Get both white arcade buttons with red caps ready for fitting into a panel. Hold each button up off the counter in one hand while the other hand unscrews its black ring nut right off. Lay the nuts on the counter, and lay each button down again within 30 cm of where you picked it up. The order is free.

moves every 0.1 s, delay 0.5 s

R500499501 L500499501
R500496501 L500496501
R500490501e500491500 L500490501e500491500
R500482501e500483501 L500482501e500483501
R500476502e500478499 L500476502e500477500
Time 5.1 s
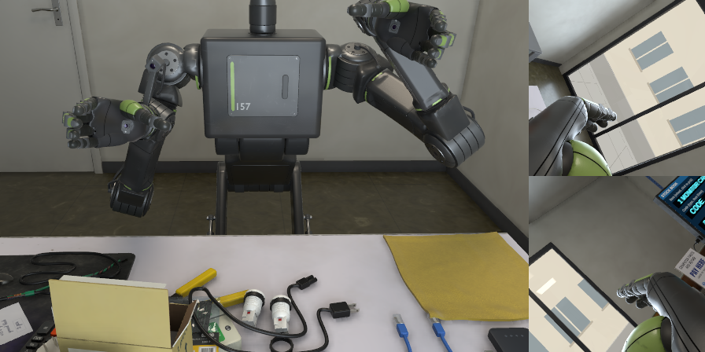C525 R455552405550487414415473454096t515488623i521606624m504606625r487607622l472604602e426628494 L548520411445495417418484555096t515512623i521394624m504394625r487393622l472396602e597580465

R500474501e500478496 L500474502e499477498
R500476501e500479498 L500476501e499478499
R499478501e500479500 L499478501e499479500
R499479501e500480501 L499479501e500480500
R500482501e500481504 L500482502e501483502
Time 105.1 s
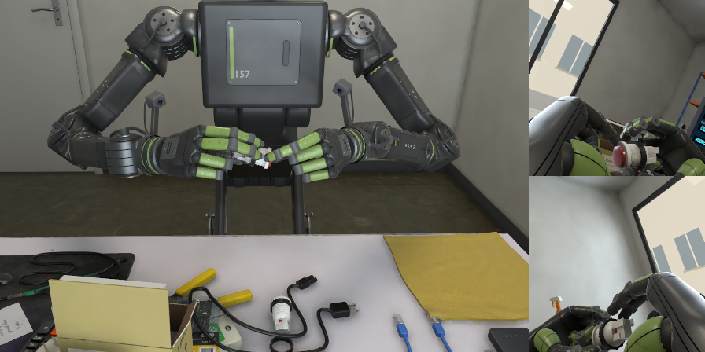C525 R499568415597522503517439423035t515522624i524571625m506572625r490540566l478539559e401591487 L507571415405521476488543589014t515473624i515432625m507455563r490457556l478458551e600598498

R499500500451489499500t501517495i499492498m500493497 L501500496549511500500
R499499501450488499500t501519495i499491498m500491497r500500497l501500497 L501501496550511500500
R499498501448487498500t502519495i499490498m500489497r500500497 L500501497552512500500
R499498501446487498500r500500497l501500498 L500501498554513501500
R499498501449488499500t501516496i498493498m500491497r500500497l500500498 L500501499550512501500
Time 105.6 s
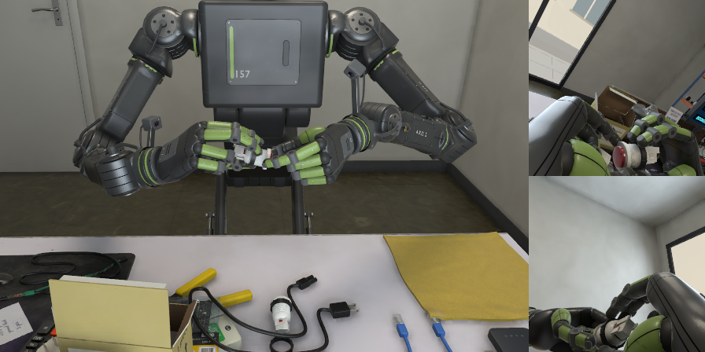C525 R499569415597523503522409465028t515525624i524568625m506569625r490540565l479539559e418601485 L507571414403525500498493600014t515473624i515432625m507455563r490457556l478458551e607583487

R500498501456489500500t500513497i499495499m500494498r500500497l500500498 L499502500544511500500
R499498502472493500500t500510498i499496499m500495498l500500498 L499501501528507500500
R499498502489497500500t500508498i499497499m500496499r500501498l500501498 L499500502510503500500
Rt500506499i499499499m500498499l500501498
R500498501t499504499r500502499l500501499 L500499501
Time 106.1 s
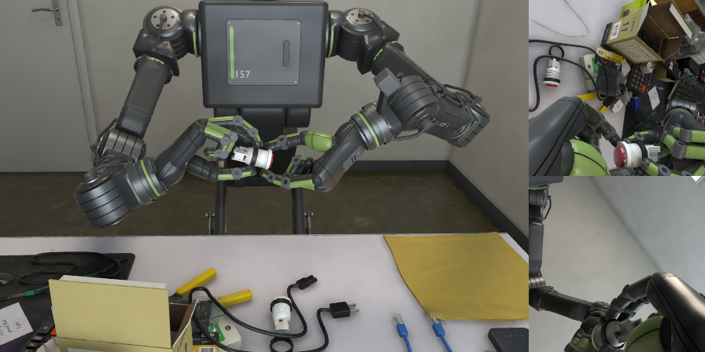C525 R499569414598522503516422560025t516526624i524566625m506568625r490540560l479539555e432588466 L507571414407501537518414549014t515473624i515432625m507455563r490457556l478458551e597571470

Rt499505499r499501501l500500501
Ri500498500
Rt500502500i500499500m500499500r500499500l501500500
R500498501502501500500t500499500i500501500m500501500l500500499 L500499502498499500500
R500498502508502500500t500498500i500503500m500503500 L500499502491498500500
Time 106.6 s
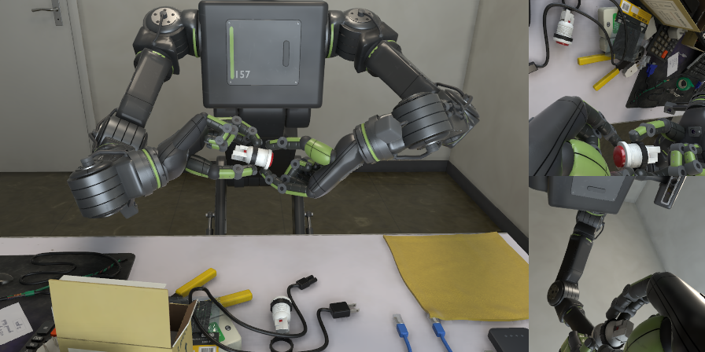C525 R499569415597522504511439579028t516525624i524567625m506568625r490541558l478541552e434582462 L507571414410490542521405524014t515473624i515432625m507455563r490457556l478458551e592569466

R499499502516504501500t500496500i500505500m500505500 L500498502484496499500
R499499502531508501500t500495500i500506500m500506500r500500502l500500502 L501497502469493499500
R499499502546511501500i500505500r500500504l500500503 L501496503454490499500
R499499502554512501500t499498500 L501495504446488499500e531513531
R500499502555513501500l501498503 L500495505444487499500
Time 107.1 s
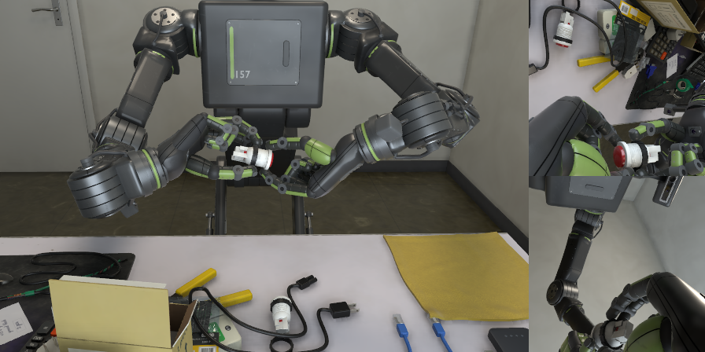C525 R499569414597522504512435575031t516522625i524568625m506569625r490541558l478540552e434584462 L507571414409493541521407530014t515473624i515432625m507455563r490457556l478458551e593570467

R500499502553513501500r500500502l501498503 L500496506447488500500
R500499501550512501500r500500502l501499504 L499496506450489500500
R500499500547512501500r500500502l500500502 L499498506453489500500
R501498501544511501500t500501500r500500502 L498499505456490501500
R500499501533508500500r500500502l500501501 L499500504467492500500
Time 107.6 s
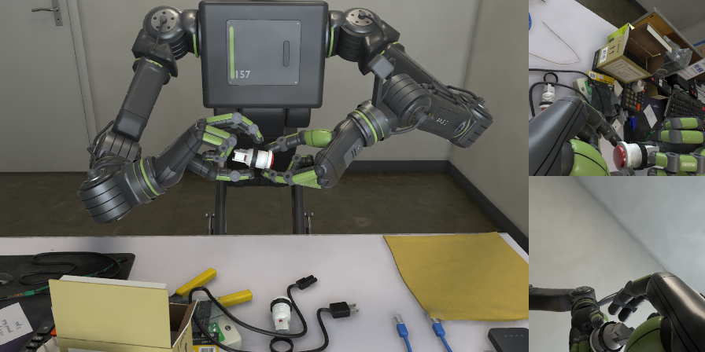C525 R499568415597523504523403500042t515518625i524575625m506575625r490541562l478540556e423598478 L508571414404523515505461592014t515473624i515432625m507455563r490457556l478458551e607576480

R499499501515504500500 L500501502484496500500
hold
L501500499
hold
Rt500506500i500496500m500495500 L500499501501500501500
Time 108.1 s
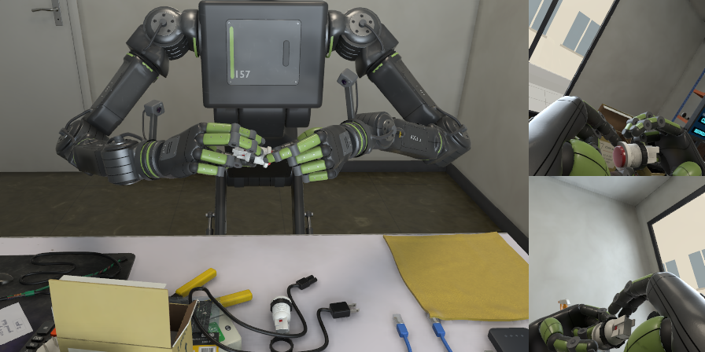C525 R499568415597522504518437425042t515518625i524575625m506575625r490540565l478539559e401591487 L507571415405522478488541591014t515473624i515432625m507455563r490457556l478458551e602595496

R500499501499500500500 L500498501502500501500
R500500501494499500500t500505500i500496500m500495500 L500498500506501500500
R500500501486497499500t500504500i500496500m500496500 L500498500513503500500
R500499501476494499500t500501499i500500501m500499500e533526501 L501499499524506500500
R500499501464492499500t500506498i500498499m500498499r500500499l500500499 L501500497536508500500
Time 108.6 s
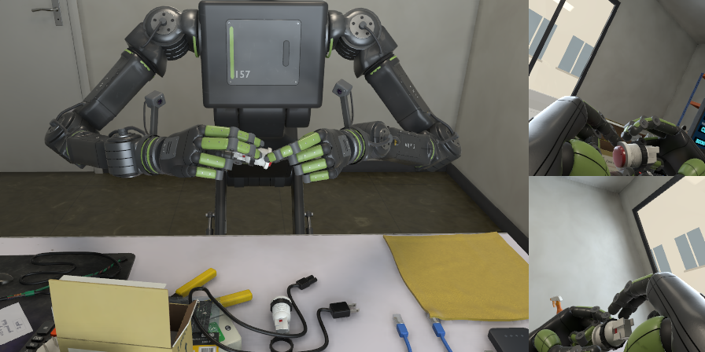C525 R499568415597522504517439422039t515520625i524574625m506574625r490541566l479539560e400589487 L507571415405521476487543589014t515473624i515432625m507455563r490457556l478458551e601597497

R500500501457490499500t501514496i499495498m500495498r500500497l500500497 L501500496544509500500e514455469
R499500501454489499500t502520495i499491498m499491497l501500497 L502501496546510500500e499471472
R499499501453489499500m499490497r500500497 L501501497546511500500e487482473
R499498502451488499500t502519495i499491498m500489496r500500497l501501498 L500501497549512501500
R499498502447487499500l501500498 L500502497553512501500
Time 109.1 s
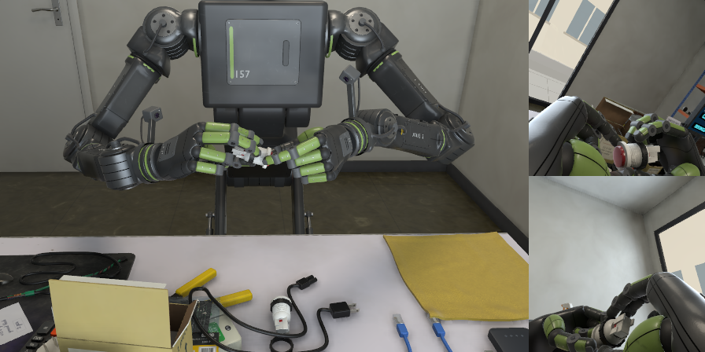C525 R499568415597523503521415451029t515525624i524570626m506569625r490541565l478539560e413599487 L507571415403525493495509599014t515473624i515432625m507455563r490457556l478458551e607585489

R499498502449488499500t502517495i499493498m500492497r500500497l500500498 L500502498551512500500
R499498501455489499500t502516496i499495499m500493498l500500498 L499502499545511500500
R499498502470492499500t501514496i499496499m500494498r500501497l500500498 L499501501530507500500
R499498502488496500500t500513497l500501498 L500500502512503500500
Rt500512497l500501498
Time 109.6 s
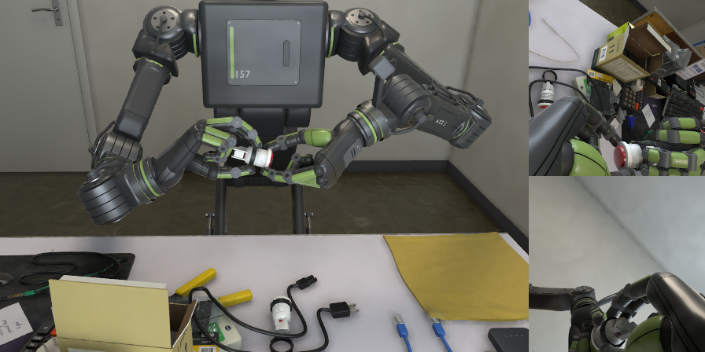C525 R499569414597523503519411542026t515527624i524568625m506568625r490540561l479540555e430592470 L507571414405509531515426566014t515473624i515432625m507455563r490457556l478458551e601573473

Rm500494498r499501499
Rt500511497i499496499m500495498
Rt500505499i500498500m500498499 L500500500
R499499501501501500500t500499500i500501500m500501500r501499500l500500501 L500500500498500500500
R499499502507502500500t500497500i500503500m500502500 L500499501492498500500
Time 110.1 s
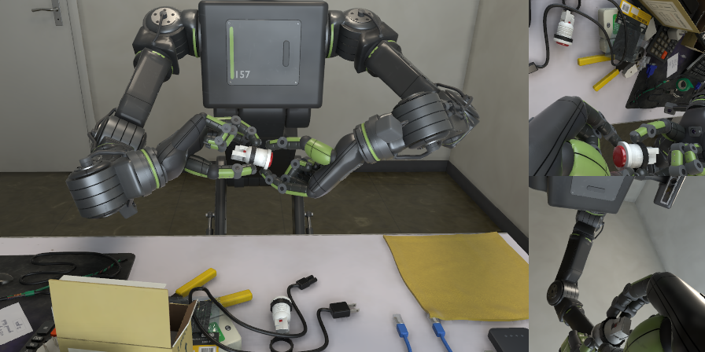C525 R498569414597522504511439579026t516527624i524568625m506568625r490541557l479541552e434582461 L507571414410490542521405524014t515473624i515432625m507455563r490457556l478458551e592570466

R500498502515504500500t500496500i500505500m500504500 L500498502485496499500
R500498502529507501500t500494500i500506500m500506500r500499502l501499502 L501497503471493499500
R499499502545510501500t500494500i500503500r499501505l501498503e488532529 L501496503455490499500
R499499502553512501500t500496500r499500505l501498503 L501496504447488499500
R500499502555513501500t500499500l500498503 L500495505445487499500
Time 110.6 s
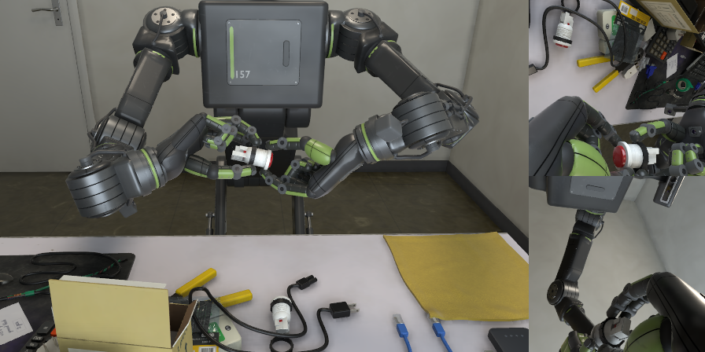C525 R498569414597522503512435575030t516524624i524570625m506569625r491541557l478541552e433583462 L507571414409493541521407530014t515473624i515432625m507455563r490457556l478458551e593570467

R500499502554513501500r500500502l500500502 L500496506447488500500
R500499501551513501500r500500502l500500502 L499497506449489500500
R500499501547512501500r500500502e462495523 L498497506452489500500
R501498501544511501500r500500502l500500502 L498498505456490500500
R501498501534508500500r500500502 L499500504466492500500
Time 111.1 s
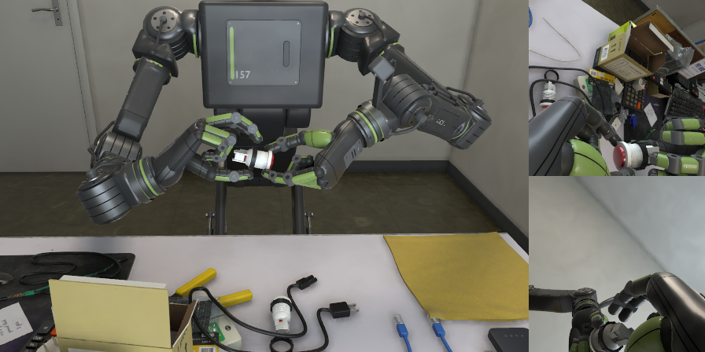C525 R498568415597523504523403502042t515517624i524575625m506575625r490541562l479538556e424598478 L508571414404522516506458591014t515473624i515432625m507455563r490457556l478458551e606577480

R499499500517505500500l500501501 L500502501483495500500
hold
L501500500500500501500
L500499501
R501499502
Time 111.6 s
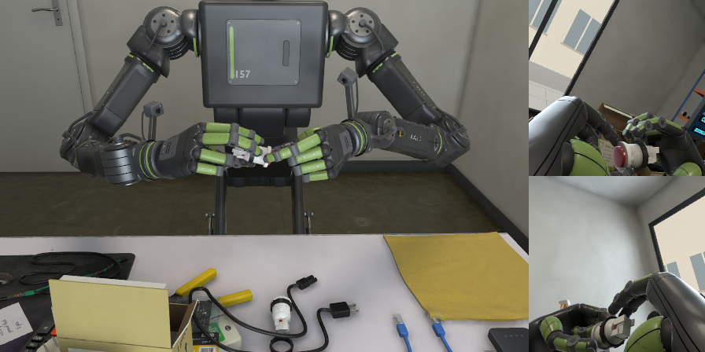C525 R499568415597522504518436425042t515518624i524575625m506575625r490541565l478538559e403592488 L507571415405522478489540591014t515473624i515432625m507455563r490457556l478458551e602596496

hold
hold
hold
hold
R500499502499500500500t500505500i500496500m500496500 L500499501501500500500
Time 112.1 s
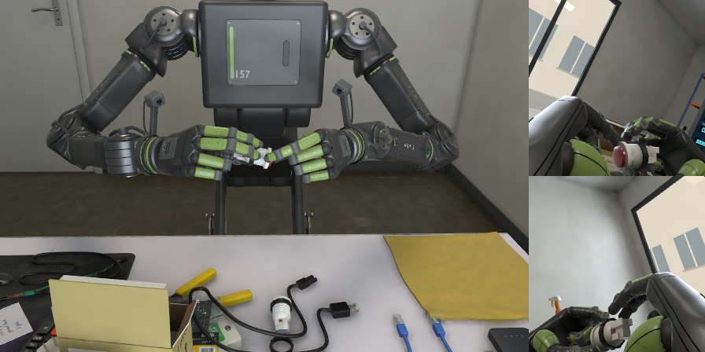C525 R499568415597523503517439422042t515518624i524575625m506575625r490541566l478539559e401590487 L507571415405521476487544589014t515473624i515432625m507455563r490457556l478458551e600597497

R500499502497499500500 L500499501503501500500
R500499501490497499500t499505500i500496500m500496500 L501498500509503500500
R500499500482496499500t499504500i500496500m500496500 L501498499517504501500
R500500501470493499500t500501500i500499500m500499500 L501499498530507501500
R499500501460491499500t501505499i500498500m500498500r500500499 L501499497541510500500
R499500501454490499500t501514497i499495499m500494498r500500497l501500498 L502500495546510500500e508459469
R499499501452489499500t502521494i499490498m500490497 L502501496548510500500e492477472
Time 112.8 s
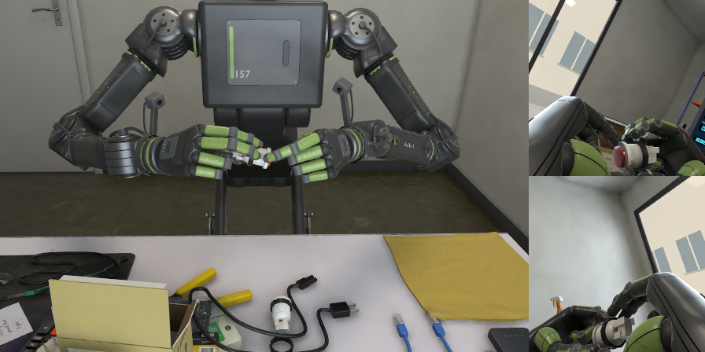C525 R499568415597522504518434427033t515522624i524571625m506571625r490541566l478539559e404593488 L507571415405522480489537592014t515473624i515432625m507455563r490457556l478458551e602595496

R499499501451488499500m500490496r500500497l501500497 L500501498549512500500
R499498501448487499500i499491498m500488496r500500497 L499501498552513501500
R500498501447487499500t501517495i499492498m500489496r500500497l501500498 L499501498553513501500
R500498501452488499500t500516496i499494499m500490497r500500497l500500498 L500502499548512500500
R500498501463491499500t499515496i499495499m500492498l500500498 L500501500536509500500
